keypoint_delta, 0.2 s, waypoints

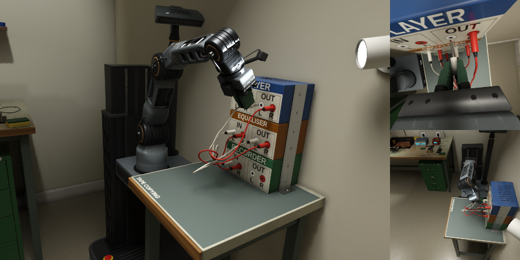R 159 143 814, 47 82 32, 57 -1 -82, 13. Base. Camera 431, 2 28 96, 100 -6 0

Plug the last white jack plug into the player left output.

R514500508507500490493500510 B500500500
